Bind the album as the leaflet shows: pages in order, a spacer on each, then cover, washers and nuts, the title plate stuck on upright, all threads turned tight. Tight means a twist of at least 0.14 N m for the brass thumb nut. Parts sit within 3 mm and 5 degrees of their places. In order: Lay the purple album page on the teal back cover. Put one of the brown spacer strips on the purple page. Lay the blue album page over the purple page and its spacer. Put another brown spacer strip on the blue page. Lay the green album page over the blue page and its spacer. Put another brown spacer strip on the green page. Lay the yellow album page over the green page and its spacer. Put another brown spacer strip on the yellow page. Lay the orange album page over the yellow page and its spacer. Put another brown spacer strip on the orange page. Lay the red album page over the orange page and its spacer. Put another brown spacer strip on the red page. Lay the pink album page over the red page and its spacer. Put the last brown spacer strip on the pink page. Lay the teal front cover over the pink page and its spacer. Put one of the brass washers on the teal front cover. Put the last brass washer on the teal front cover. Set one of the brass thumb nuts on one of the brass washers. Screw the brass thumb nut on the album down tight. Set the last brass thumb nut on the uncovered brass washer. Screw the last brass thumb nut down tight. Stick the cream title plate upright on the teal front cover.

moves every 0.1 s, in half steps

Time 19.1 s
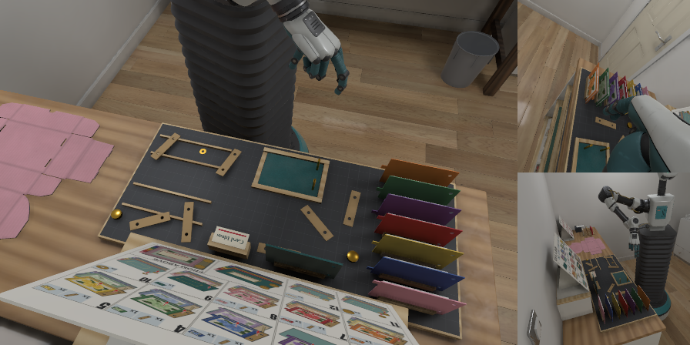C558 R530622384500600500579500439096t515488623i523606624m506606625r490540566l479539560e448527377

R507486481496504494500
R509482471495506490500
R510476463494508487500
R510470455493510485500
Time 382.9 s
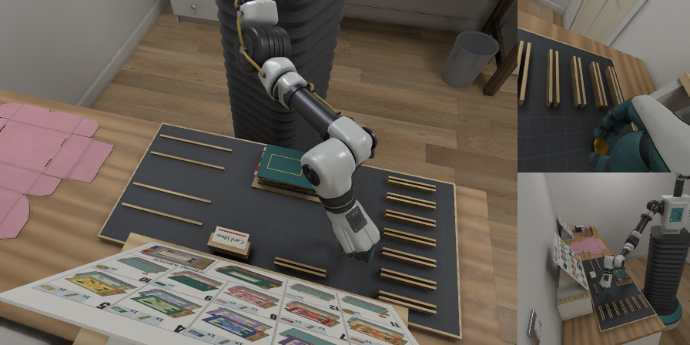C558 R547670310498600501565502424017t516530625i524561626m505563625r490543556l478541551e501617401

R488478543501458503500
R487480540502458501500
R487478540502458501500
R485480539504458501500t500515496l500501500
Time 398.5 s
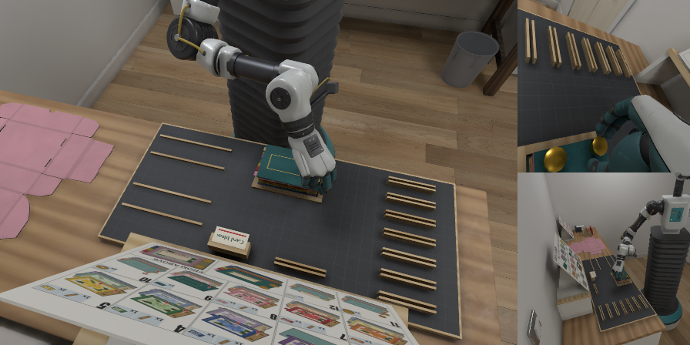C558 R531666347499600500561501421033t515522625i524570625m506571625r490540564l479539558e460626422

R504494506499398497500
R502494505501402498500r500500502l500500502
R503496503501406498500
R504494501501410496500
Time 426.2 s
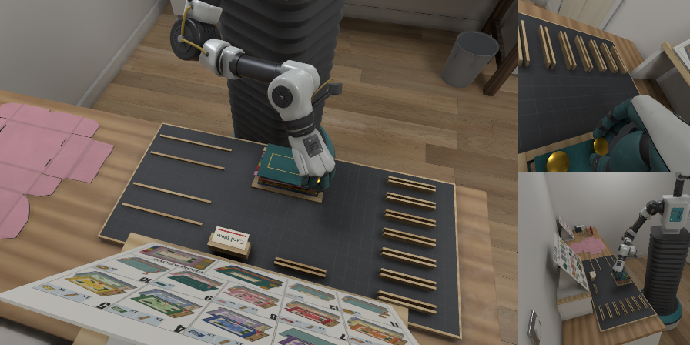C558 R531666347500600500548500412017t515529625i524561626m506562625r490540565l479540558e462627424

Rt503530488i497486494m499488494r500500497l501500497
R502500501499508502500i497485495r500500497
R502502501499524502500m500488494r500500497l501501498
R502502501500538500500r500500497l500500498
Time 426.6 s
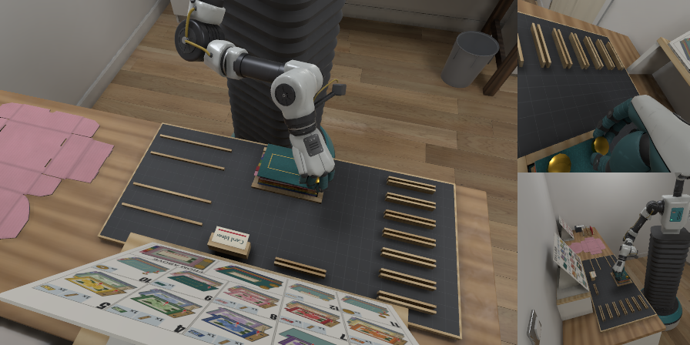C558 R531667347500600500542500409016t514530624i524561626m506562625r490540562l479540555e464629425

R502502501500542500500i497485494r500500497l500500498
R501502498500544500500
R499502497499544502500t506528490m499486494r500501497l500501498
R498502499499544502500
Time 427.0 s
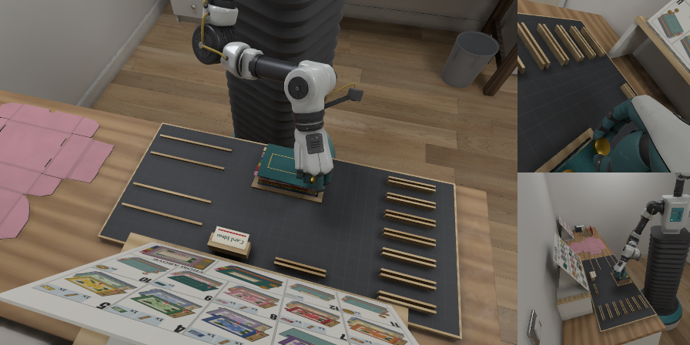C558 R531667347500600500512500401015t509531624i523558625m507563625r490540558l479541553e473634429

R498502499499544502500t510528489i498488496l500501498
R496502500499546502500
R496502500499546502500t514529489m499485493r499501499l500501499
R496502500500546500500
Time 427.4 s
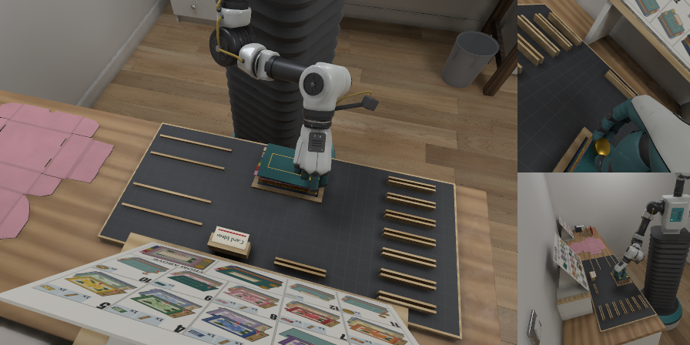C558 R531667346500600500487500401014t508531624i524557625m507563625r490541557l478541551e483637431

R496502500502546501500
R496502500502538501500t516529489m498484493r500502499
R497502501499524502500t518529489
R497500503499510502500t510515496i498495498m499492497r500501500
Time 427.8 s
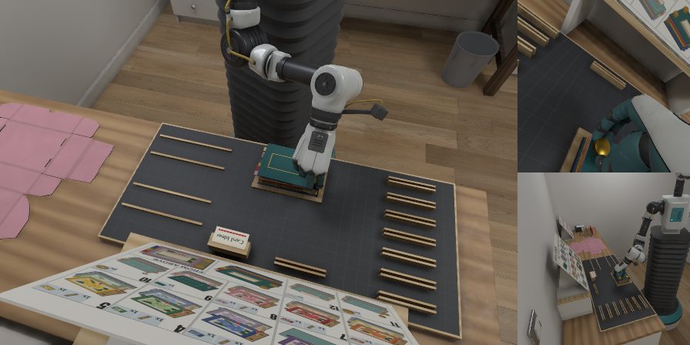C558 R531667346500600500464500407013t507531623i525556625m507562625r490543556l478542551e490637431

Rt501500500i500501500m501500500r500499500
Rt500498500i500502500m501502500
R495498502t500496500i500504500m501504500r500499500
R497496503t503492500i500512500m500509500r500499502l500499501
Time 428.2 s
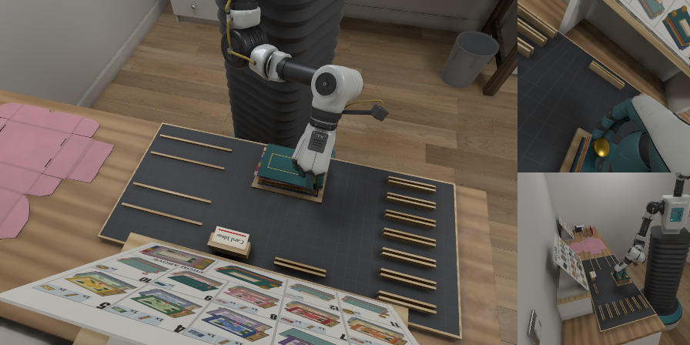C558 R531667346500600500464500407020t506528623i525560625m508566625r490542556l478542551e491637431

R497494503t507492500i500514500m499509500r500499506l501497503
Rt509494501i499513500m499503500l500499504
R501494503t505499500i499504500m499499500l500499503
Rt502502500i499499500r500500502l500501504
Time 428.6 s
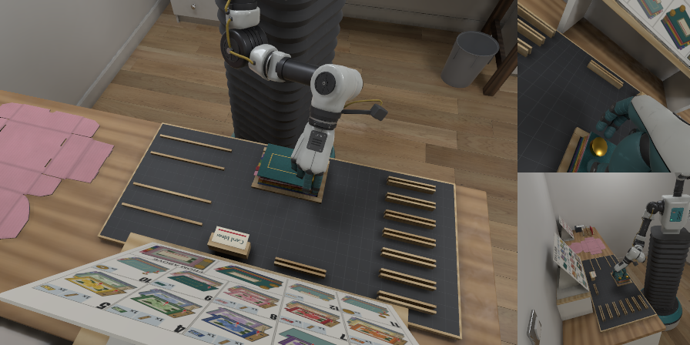C558 R530666346500600500463500407036t515521624i524573625m507571625r490541562l478540555e490637431

Rt500502500i499497500r500500502
Rr500500502
R502498501500494500500r500500502l500500501
R502498501500464500500r500500502
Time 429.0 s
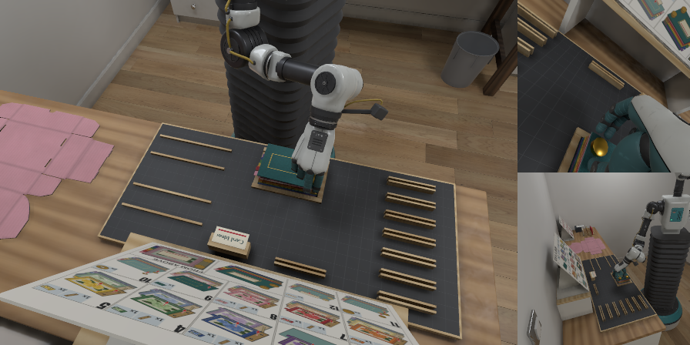C558 R531666346500600500466500406033t515523624i523571625m507570625r490541564l478540558e490637431

R501500503500432500500
R499498502500414500500l501499501
R500498504500408500500
R500496504500408500500
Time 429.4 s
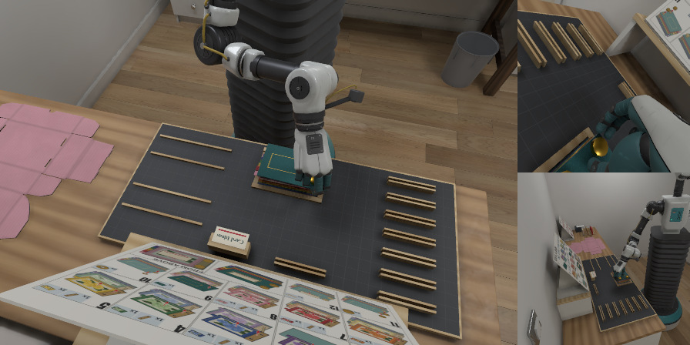C558 R531667346499600500521500402032t515523624i523571625m507570625r490541565l479540559e474634429

R502496505501412498500t500504500i500497500m500496500l500499501
R503496503499440497500
Ri500497500m500496500
Rt500503500i500497500m500496500
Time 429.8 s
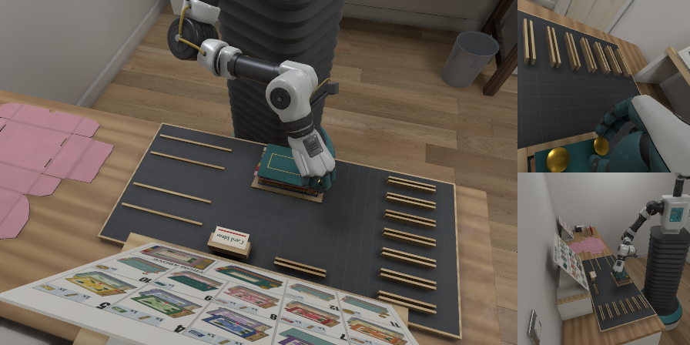C558 R531667347500600500553500415026t515527624i523568625m507566625r490541566l478539560e461626424

Rt500503500i500497500m500496500
Rt500503500i500497500m500496500
Rt500499500i500497500m500501500
Ri500497500
Ri500497500
Rt500499500i500496500
Rt501505499i500499499m499498499
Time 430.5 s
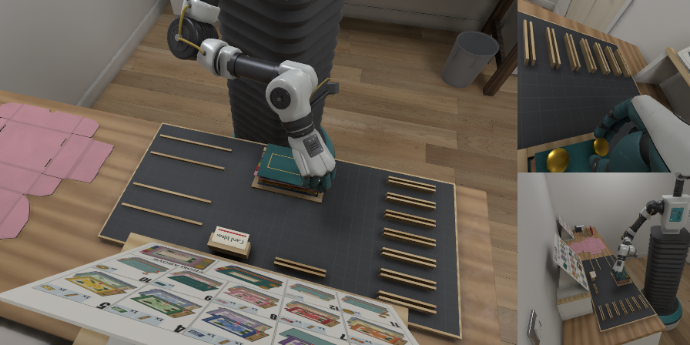C558 R531666347500600499553499415022t515527624i523563625m507565625r490541566l478539560e460626424

Rt501512497i499496498m499494498r500500498l501501498
R502498501502502501500t501513497r500500497
R502500501500514500500t501513497i499494499m500495499l501500497
R502502501500528500500t501515496i499493498m500494498r500500497l501500497
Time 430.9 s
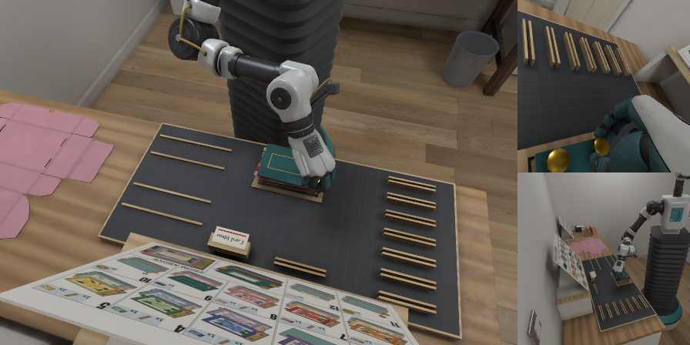C558 R531667347500600500550500413018t515529624i523562625m506562624r490541563l479539557e461627424

R502502501500538500500t502517495i499492498m500493498r500500497
R500502500500540500500t503520494i499491497m500492497r500500497l500500498
R500502500499540502500t505522492i498490496m500490495r500500497l500500498
R500502500499540502500t506525491i498489496m499489495l500500498
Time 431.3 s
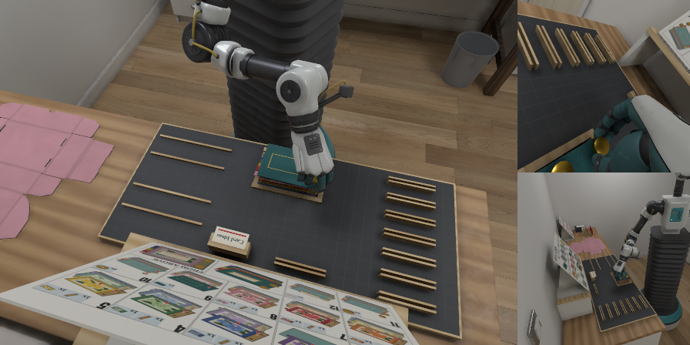C558 R531667347501600500527500404016t511530623i524561624m507563625r490541560l479539554e469632428

R501502498499542502500t508525491r500501497l500501498
R499502497500542500500l500501498
R498502499500542500500t511524491m500488495
R498502499499540502500
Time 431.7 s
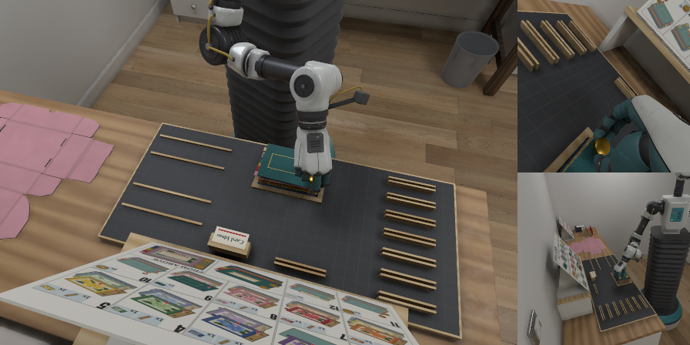C558 R531667347501600500504500400015t509531623i524559624m506563625r490541557l479540552e478635430

R498502499499542502500t512525491m499487494r499501499l500501499
R497500501499540502500
R496500500500528500500t514525491i498493497r500501499
R497500501500514500500t511519494i498494498m500491496
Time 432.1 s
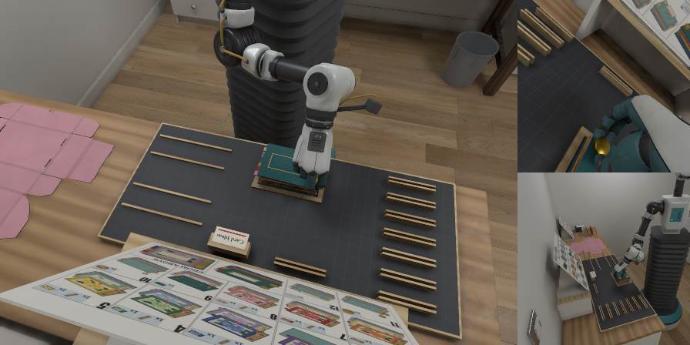C558 R531667347500600500477500403014t508531623i524559624m505562624r490542556l478541551e486637431

Rt504506499i499497499m501497499
R498500499499502502500t500498500i499500500m501502500
R498498499t500496500i500502500m500504500
R499496502t501495500i500504500m500506500r500499500
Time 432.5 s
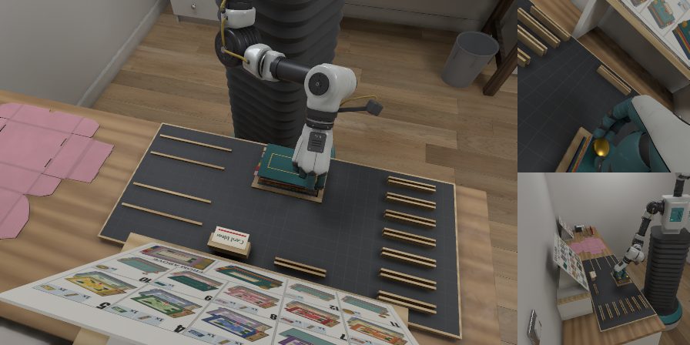C558 R531667346500600500476500403018t507529623i524560624m506563624r490542556l478541551e487637431

R499494502t504494501i500508500m500506501r500497503l500499504
R501494503t507494501i500509501r500498506l500499503
R501494503t505497501i500506501l501498506
Rt503500500l500500503
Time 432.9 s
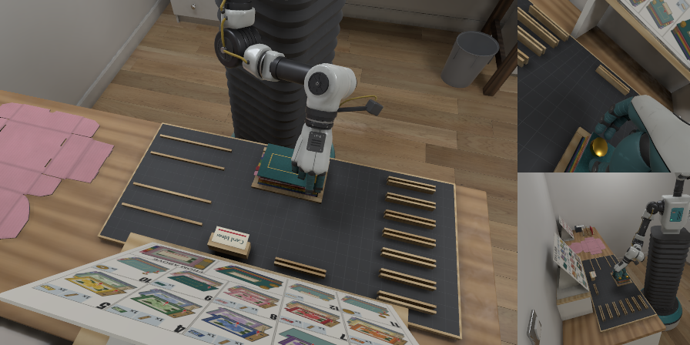C558 R530666346500600500475500403032t513522624i524569625m506570625r490540560l478540554e487637431

Rt501501500r500500502l500500503
Rr500500502l500500502
Rr500500502
R501498503500482500500r500500502
R501498503500448500500r500500502l501500501
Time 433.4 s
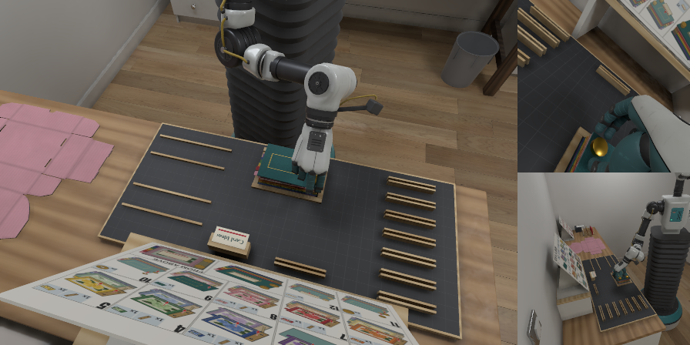C558 R531666346500600500478500402032t514523624i524570625m506570625r490540564l478540558e486637431

R501498503500420500500
R501498503500408500500r500500501
R501496503500408500500
R503496503501408498500
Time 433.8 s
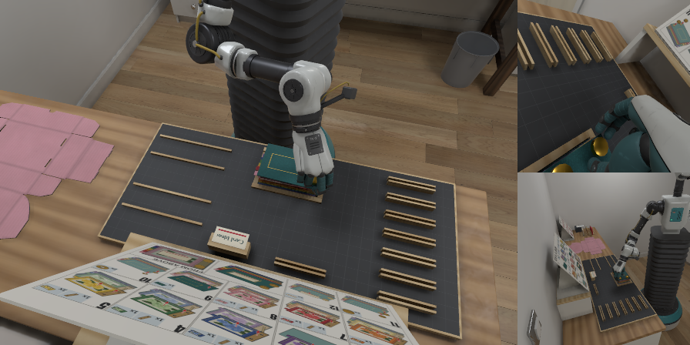C558 R531667346499600500534500406032t515523624i524570625m506570625r490540566l479540559e467631427

R503496503501426498500t500504500i500495500m500495500
R503496503501458498500
Ri500495500m500495500
Rt500503500i500495500m500495500
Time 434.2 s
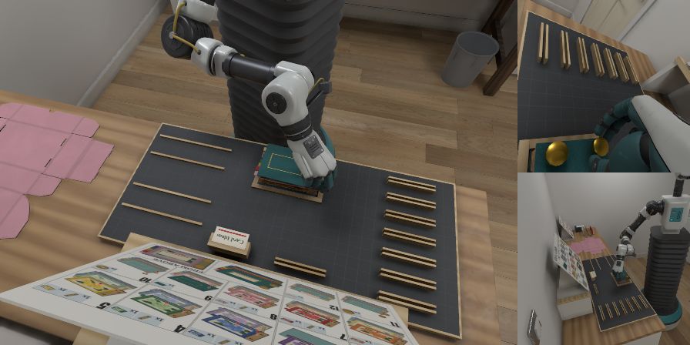C558 R531666347500600500563500422024t515527624i524566625m506565625r490540566l479540559e458623421

Rt500503500i500495500m500495500
Rt500503500i500495500m499500500
Rt500498500i500495500m500501499
hold
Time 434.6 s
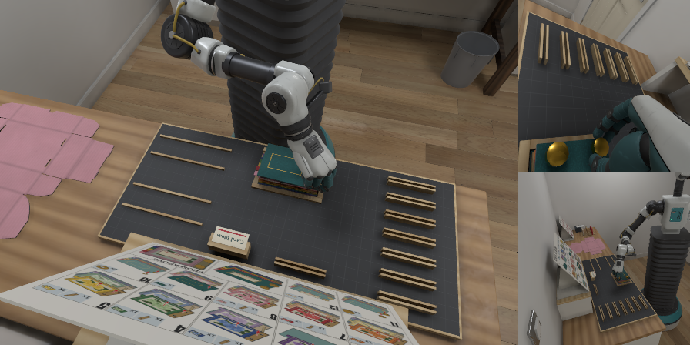C558 R531666347500600500562500422020t515527624i524561626m506564625r490540566l479540559e458623421

Rt501511498i499495498m500493498r500500499
Rt502520495i498491497m500489497r500500497l500500497
R499500502500508500500i498492497
R500502500498522499500t501519494i498491496m499490496r500500497
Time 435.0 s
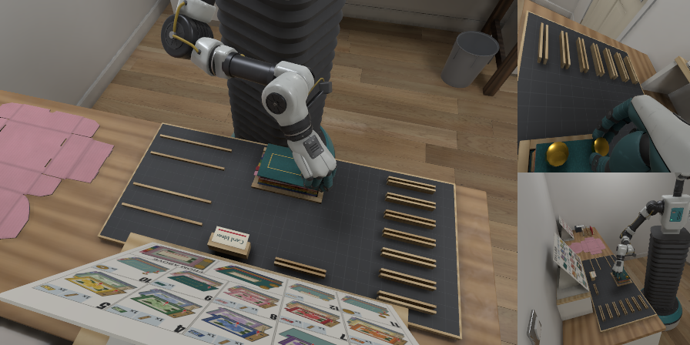C558 R531667347500600500561500421016t515530624i524559625m507562625r490540563l479540557e458624421

R502502501500534500500r500500497l500500498
R502502501499538502500t503522492i497490496m499489495l501501498
R500502500499540502500t505524492i497489496m500487495r500500497l501501498
R498502499500542500500t507526490i497488495m500486493r500500497l500501498
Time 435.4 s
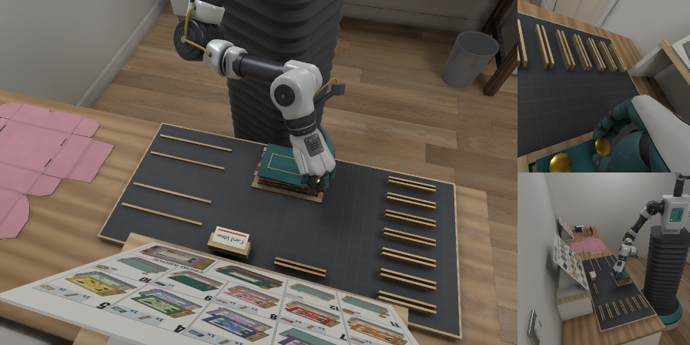C558 R531667347500600500542500409015t511530624i524558625m506562625r491540560l479540554e464629426

R498502499500542500500l500500498
R498502499500542500500t510526490r499501498l500500498
R496502499499542502500i497490496l500501498
R496502499499542502500t513526490m499484493
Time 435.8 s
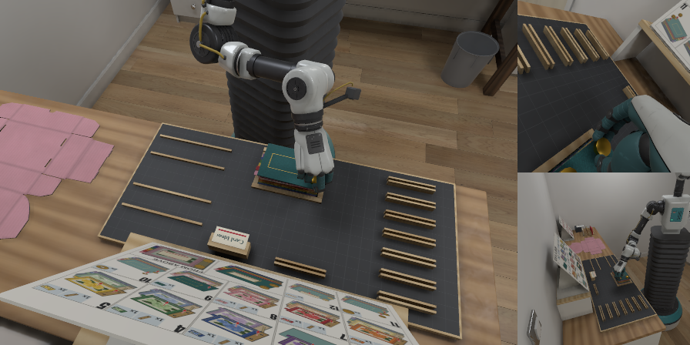C558 R532667347501600500517500401014t508531623i524557624m507563625r490540557l479541552e473634429

R494502498501542503500t514526490r500502499
R494502500501542503500
R494502500501536503500
R496502500499524502500
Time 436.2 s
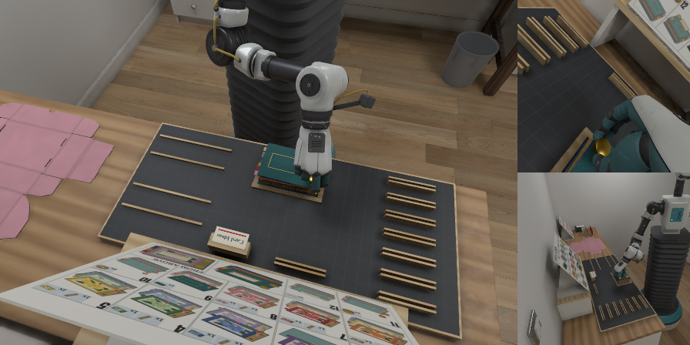C558 R532667346500600500494500400015t511530623i523557624m508563625r490542556l478542551e482636431

Rt506514496i499495498m498492497
R493500502t501500500i500501500m500499500
R493500502500500500500t501498500i500503500m500502500
R495498502t501496500i500505500m501504500
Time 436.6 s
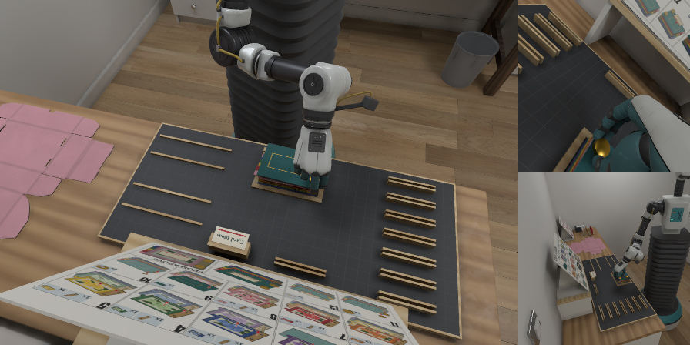C558 R531667346500600500487500401017t510529624i524558625m508563625r490542556l478542551e483636431

R497496503t501494500i500510500m500508500r500499502l500499501
R499494502t502493500i500511500m499509500r500499504l500499503
Rt503494501i500508501m498505501l500499503
Rt503499501i500503501m498500501r500499506l501498504
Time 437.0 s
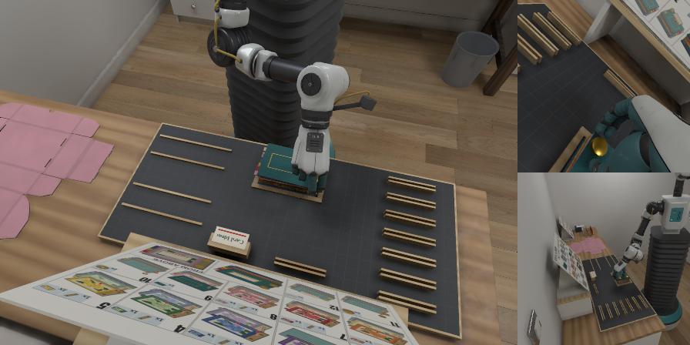C558 R530667346500600500488500401035t513521624i524571625m507572625r490541560l478541554e482636431

Rm499498500l501499505
R501496503t501502500i500499500r500499505
Rr500500502l500500502
R501494503t500501500r500500501l500500501
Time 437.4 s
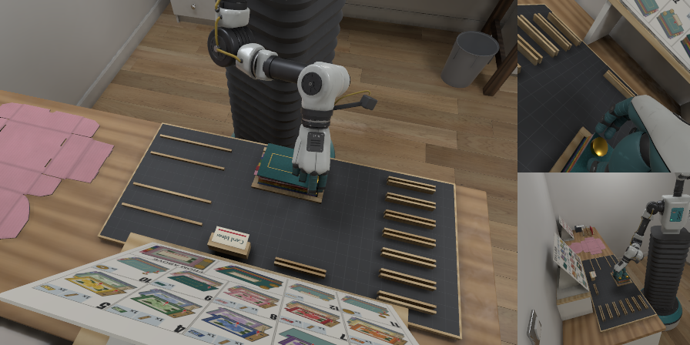C558 R531666346500600500488500401033t515523624i524571625m506570625r490540565l479539559e482636431

R501486503r500500501
R502476501l500500501
R502466501
R502464501
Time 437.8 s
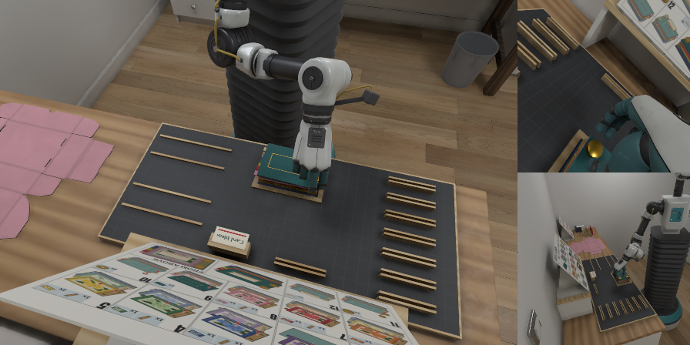C558 R531662346500600500488500401032t515523624i524571625m506570625r490540566l479539560e482636430

R501474503
hold
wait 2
Rt500499500i500502500
Rt500492501i499510502m499492496
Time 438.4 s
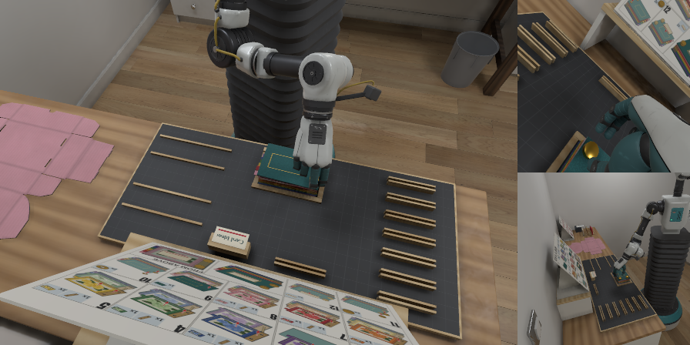C558 R531660346500600500488500401032t515523624i524571625m506570625r490540566l479539560e482635429

Rt500479502i496523502m499481479
Rt500471499i494526499m500475461
Rt500474497i494523496m501484459
Ri495513496m501495476
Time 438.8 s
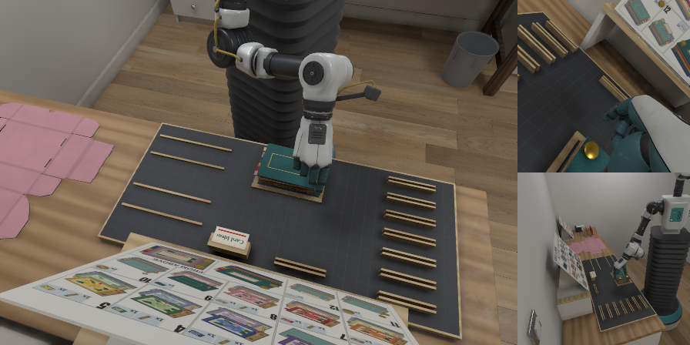C558 R531660346500600500488500401057t515499625i519596626m505546594r490540566l479539560e482635429

Rm501498491
Rm500499495
hold
hold
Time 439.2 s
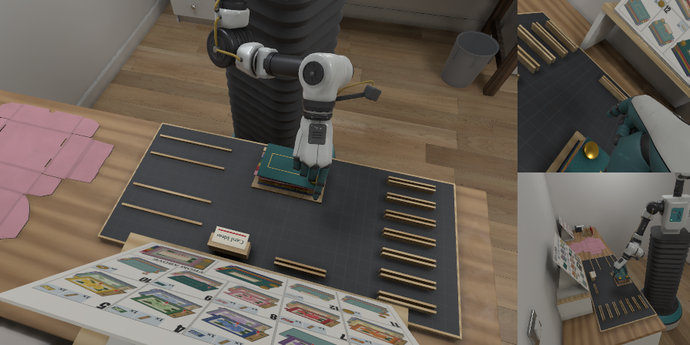C558 R531660346500600500488500401071t515488623i515606623m506543576r490540566l479539560e482635429

hold
R485494490499502502500t500512501i500488502
R464492476499504502500t500516500i500481497
R440494460499506502500t500515497i500484495
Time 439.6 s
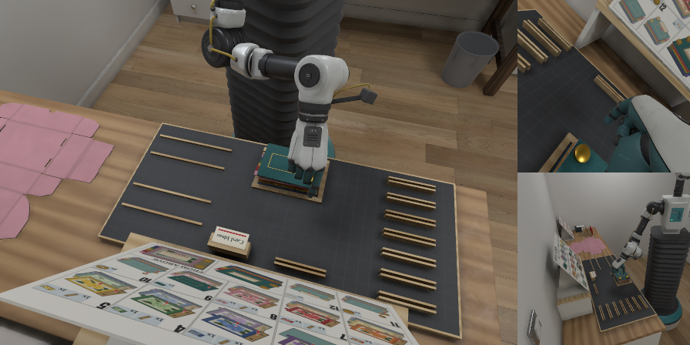C558 R528660344499600499487499401054t515499624i515593625m506543574r490540566l479539560e479634427

R427498449500506500500t500511491i501485483
R419502442502506501500t501512484i501489486
R419508442502508501500t501510486i500497492
R419512442500508500500t500505492i500497498
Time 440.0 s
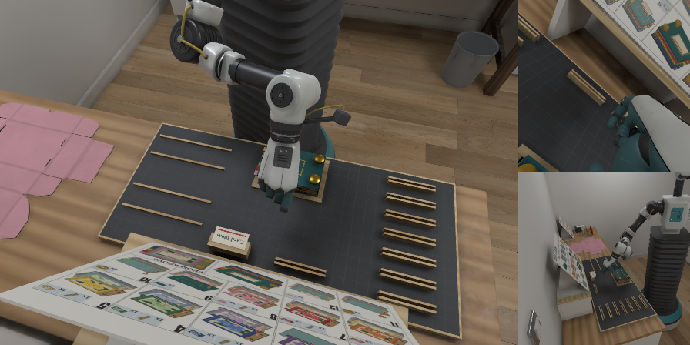C558 R513661334499600501482501402030t516515609i516577608m506543574r490540566l479539560e463624418

R418512444498508499500t500503497
R417508443498508499500t500502500i501497499r500500499
R416508445500508500500t501510498i502490497m500500498r500500498l500500498
R417512448500508500500t500501500i500500499m500501500r500501500l501500500
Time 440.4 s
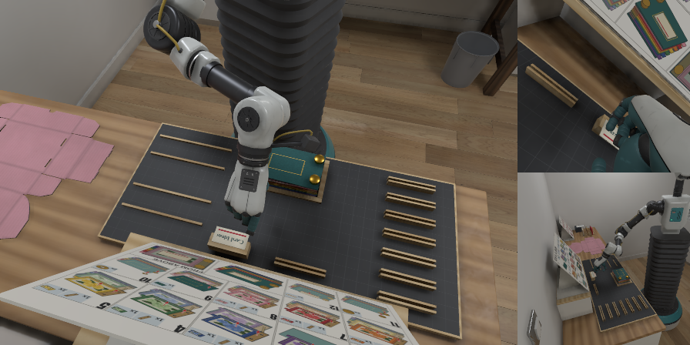C558 R496663323500600501477500403023t516520607i517573607m506543574r490540565l479539559e453613412

R420516451500508500500i499502501r500500501
R432516460498506499500m500500501l500500501
R449512470498506499500
R471508487i500501500
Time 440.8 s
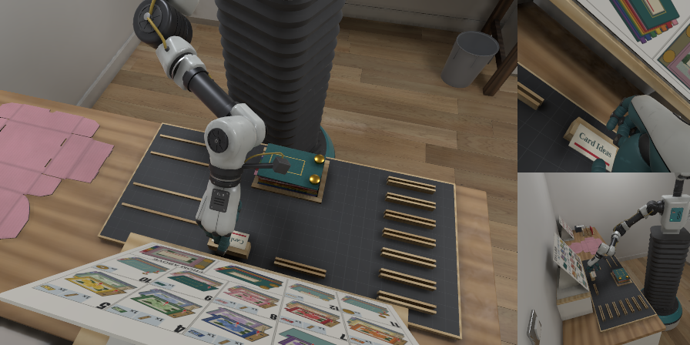C558 R482667314500600501472501404025t516519607i516575608m506543574r490540566l479539560e450608409

hold
hold
hold
hold
R502508501
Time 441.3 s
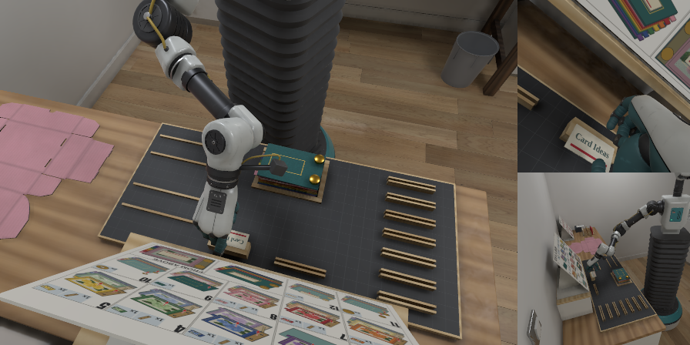C558 R481668314500600500472500404026t516519607i516575608m506543574r490540566l479539560e449608409

R502518501
R504528501502500501500
R504528501
R501522503
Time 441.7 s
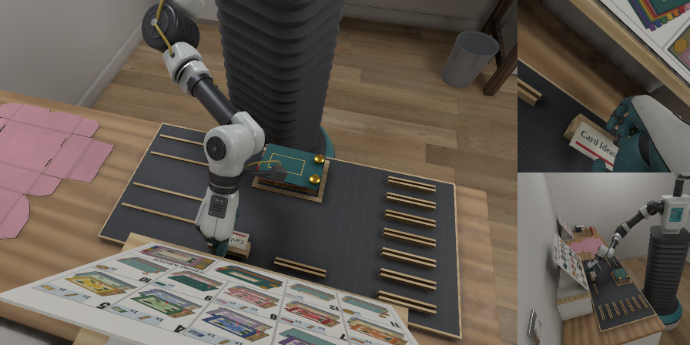C558 R481673313500600501472501404026t516519607i516575608m506543574r490540566l479539560e453612410

R501514503
R501506503
hold
hold
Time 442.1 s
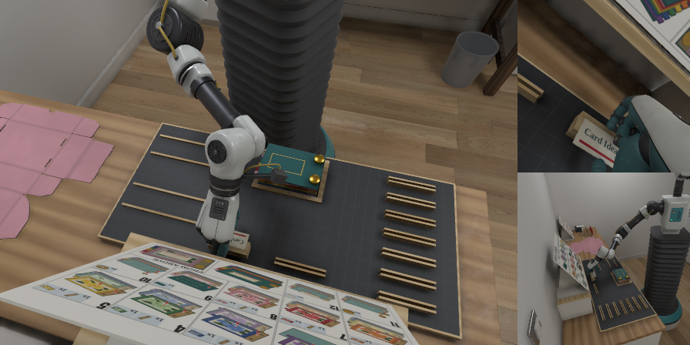C558 R481674313500600501472501404026t516519607i516575607m506543574r490540566l479539560e455613410

hold
Rt501505500i501495501
hold
hold
Rt499498500i500495501
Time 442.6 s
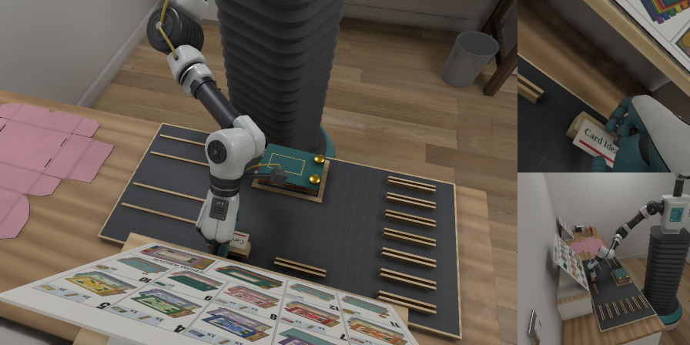C558 R481674313500600500472500404021t517522607i517571607m506543574r490540566l479539560e455613410

Ri500495500
Ri500495500
Ri500500501
Rt500502499i500498499m500500499r500500499l500500499
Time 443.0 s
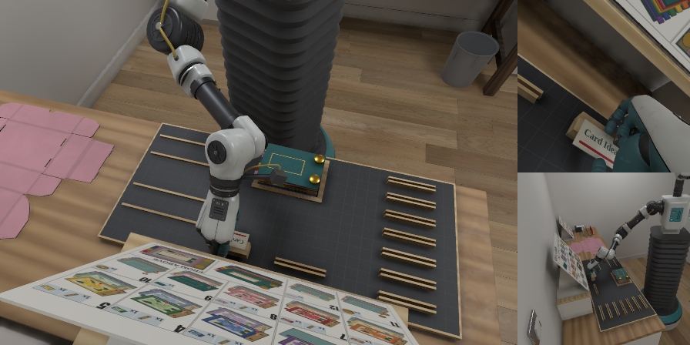C558 R481674313500600501472500404021t516520607i517567607m506543574r490540566l479539560e455613410

Rt501504499i501497499m500500497r500500497l501500497
Rt501504499i501496499
Rm500500497r500500497l501500497
Rm500500497r500500497
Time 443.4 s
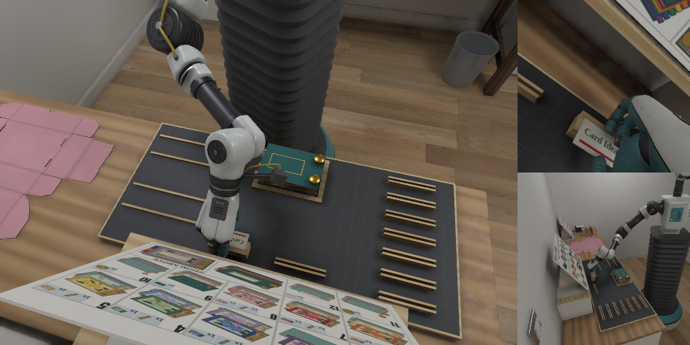C558 R481674313500600501472501404019t516522607i518568607m506543571r490540563l479539557e455613410

Rm500500497r500500497l500500498
Rm500500497r500500497l500500498
hold
Rm500500497r500501498l500501498
hold
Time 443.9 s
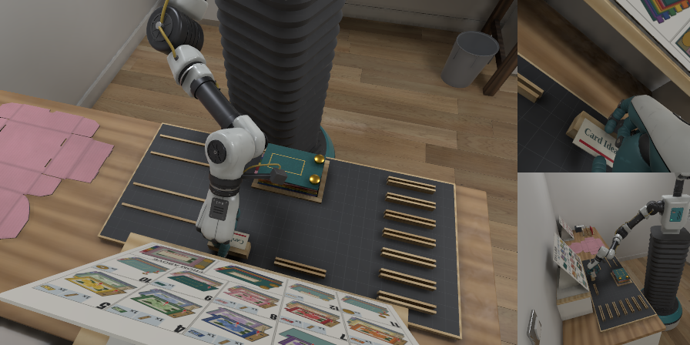C558 R481674313500600501472501404019t517522607i518568607m506544566r491540559l479540553e455613410

hold
Rm500501499r499501499l500501499
R501500503
R501494503
R503488503
R510474514502500501500
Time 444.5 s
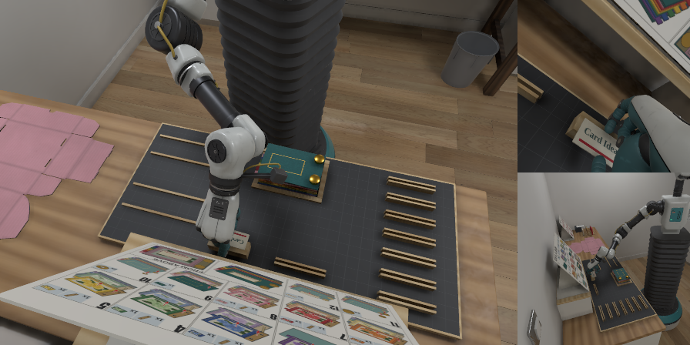C558 R481674314500600501472501404019t517522607i518568608m506544564r490541558l478541552e454613410

R518462526504500501500
R529452549507502503500
R541452569509504504500
R552454584511504506500
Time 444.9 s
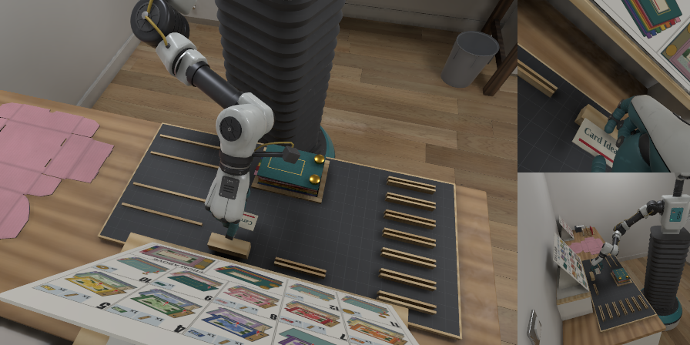C558 R487665324498600505470504405019t517522607i518568608m506544564r490541558l478541552e448608410

R558462590509504505500
R563472594507502505500
R567482595504502501500
R568496592500500500500
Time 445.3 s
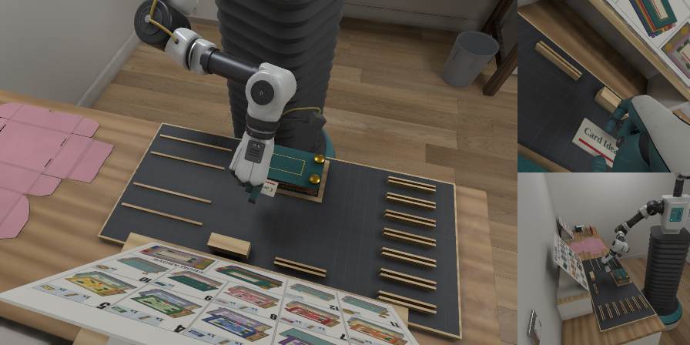C558 R498661339496600508469507405019t517522607i518568608m506544564r490541558l478541552e448611415

R569508590495498496500
R567522585491496495500
R560530574489496494500
R546532554491496496500
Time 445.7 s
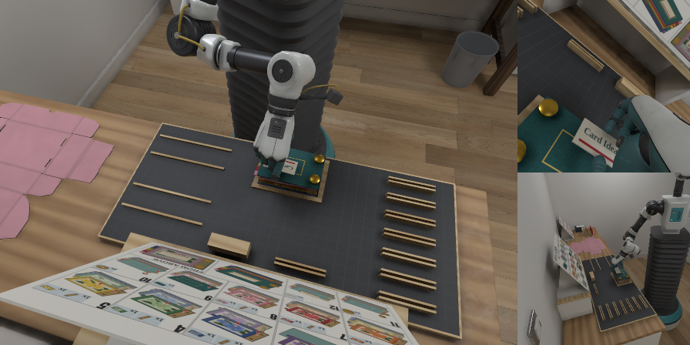C558 R511665356499600502471502404019t517522607i518568608m506544564r490541558l478541552e458629431

R530526533494498498500
R515514516496498499500
hold
Rt498502499i500494498r500501499
